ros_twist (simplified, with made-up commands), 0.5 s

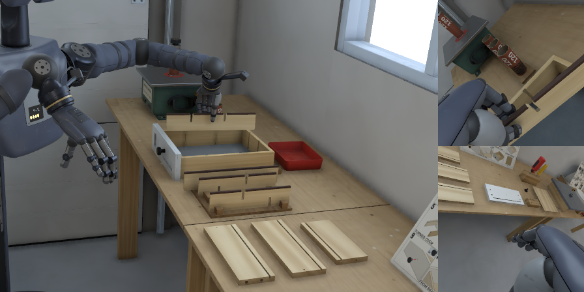R 456 -274 275, 0 0 -100, 100 0 0, 96, tips 15 -12 123, 21 106 124, 4 106 125, -13 107 122, -28 104 102. L 379 583 143, 2 1 -100, 47 -88 0, 2, tips 15 -38 124, 21 -55 126, 4 -55 125, -12 -53 122, -27 -53 109. Camera 1148 -1306 799, -34 87 -35, 92 39 7

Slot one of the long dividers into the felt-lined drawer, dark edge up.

right_twist: {linear: {x: 0.000, y: 0.000, z: 0.000}, angular: {x: 0.00, y: 0.00, z: 0.00}}
right_gripper: {position: 0.096}
right_thumb: {thumb_x: 0.000, thumb_y: 0.000, thumb_z: 0.000}
right_index: {index_x: 0.000, index_y: 0.000, index_z: 0.000}
right_middle: {middle_x: 0.000, middle_y: 0.000, middle_z: 0.000}
right_ring: {ring_x: 0.000, ring_y: 0.000, ring_z: 0.000}
right_little: {little_x: 0.000, little_y: 0.000, little_z: 0.000}
left_twist: {linear: {x: -0.021, y: 0.025, z: -0.023}, angular: {x: 0.00, y: 0.00, z: 0.27}}
left_gripper: {position: 0.000}
left_thumb: {thumb_x: 0.000, thumb_y: 0.000, thumb_z: 0.000}
left_index: {index_x: 0.000, index_y: 0.000, index_z: 0.000}
left_middle: {middle_x: 0.000, middle_y: 0.000, middle_z: 0.000}
left_ring: {ring_x: 0.000, ring_y: 0.000, ring_z: 0.000}
left_little: {little_x: 0.000, little_y: 0.000, little_z: 0.000}
